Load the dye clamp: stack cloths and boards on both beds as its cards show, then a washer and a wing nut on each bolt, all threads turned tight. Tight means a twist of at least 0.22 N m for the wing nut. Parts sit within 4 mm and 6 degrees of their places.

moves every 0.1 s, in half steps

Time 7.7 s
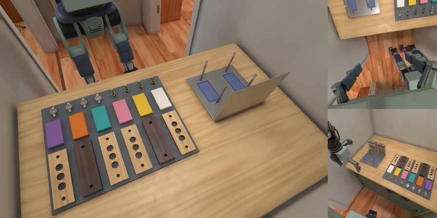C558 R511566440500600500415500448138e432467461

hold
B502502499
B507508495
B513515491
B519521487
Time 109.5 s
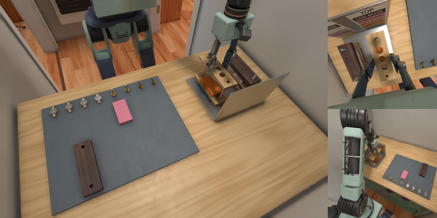C558 R554613368503600491409499459055e494489410

R500510500
R500512500e499508489
R500512500
hold
R499502502
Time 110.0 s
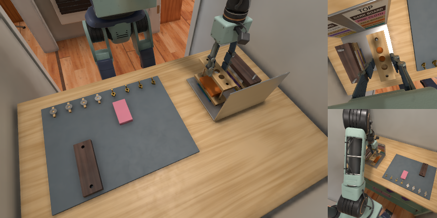C558 R554616368503600491409499459055e494491409

hold
R500500500
R502502501
R500512500
R500524500
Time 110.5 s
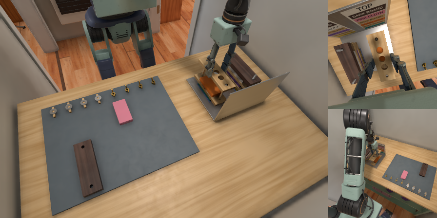C558 R554618368503600491409499459055e494491408

R500540500
R500548500
R500550500
R500542500
R500530500
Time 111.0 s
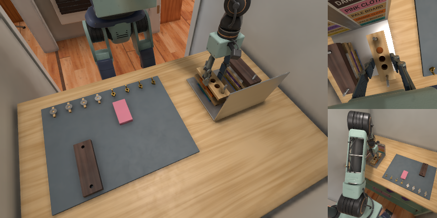C558 R554630368503600491409499459055e499497405

R500520500
R500510500
R500502500500500500512
R498500499
hold
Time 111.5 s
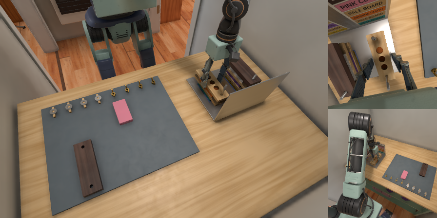C558 R554632368503600491409499459067e500499404

hold
hold
hold
R498482499
R492464497
R475464492
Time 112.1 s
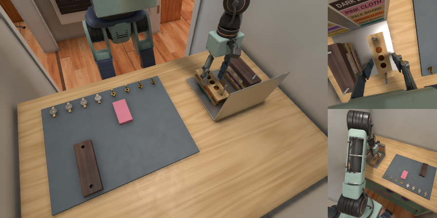C558 R553627368503599490409499459067e498496405

R456478485502500501494
R432490475504500501500
R413498469
R404504465502500501500
R402508465504500501500
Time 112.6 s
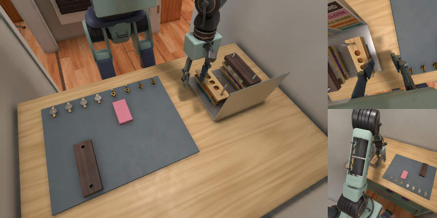C558 R531625360503600493409500459061e486491403

R402510465
R400512464503502503500
R398512465503502503500
R398514464
R400512464504500501500
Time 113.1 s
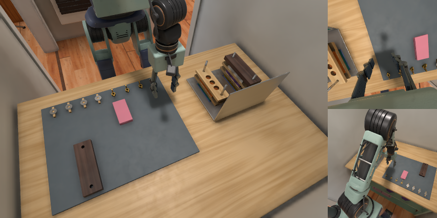C558 R506628352502600495409500459061e471490397

R400512464503500503500e438508477
R400512464e440510478
R402512465501500503500e445512481
R404512465503500503500e448514485
R410512467e452514486
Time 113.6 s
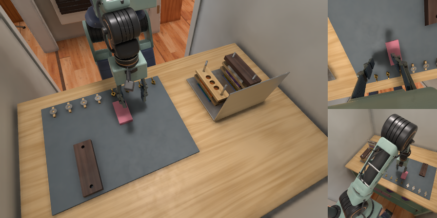C558 R476632341500600499409499459061e454493391

R429508474502500501500e461510489
R451504483e475508494
R477504492
hold
hold
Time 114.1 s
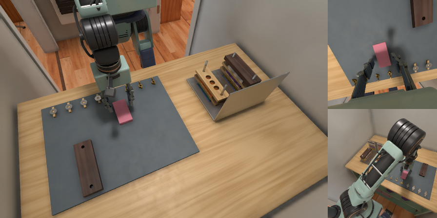C558 R467633338500600500409500459061e448495389

hold
R500512500
R500524500500502500500
R500534500
R500538500
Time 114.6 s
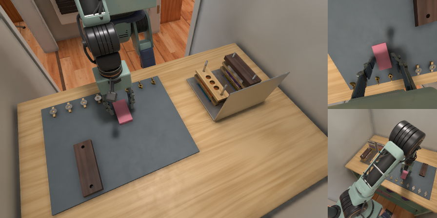C558 R467639338500600500408499460061e449498387

R500532500
R500522500
R500510500
hold
hold
R500500500500500500477
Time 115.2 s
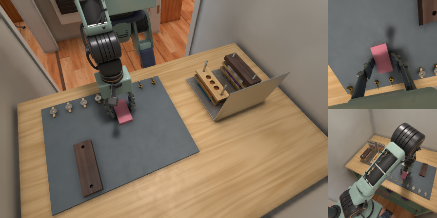C558 R467643338500600499408499460061e450501384

hold
hold
hold
hold
hold
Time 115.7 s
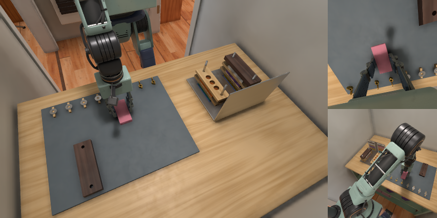C558 R467643338500600499408499460045e450501384

R500498500
R500482500
R502462501500500500492
R509434503
R522418510
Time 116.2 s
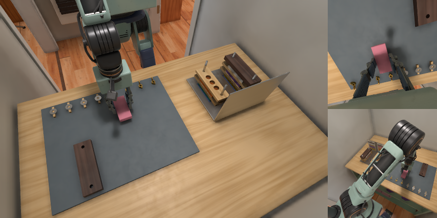C558 R468637338500600499408499460044e449496389

R547422516
R572442524
R587458529
R595468532
R597472533e541490516
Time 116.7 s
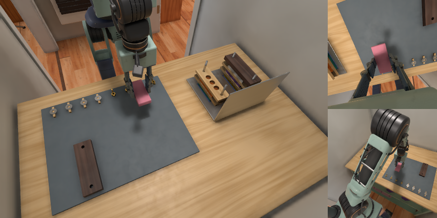C558 R488619345499600499408499460044e459486399

R597474533e537492515
R595472532500498500500
R595472532
R594474534
R595474532
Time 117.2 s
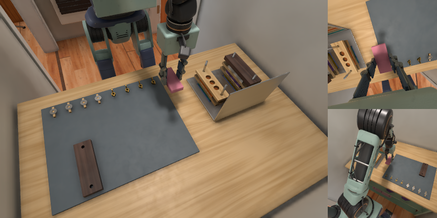C558 R514612354499600499409498459044e470485403

R597474533
R597472533
R595474532
R591476531
R580480527
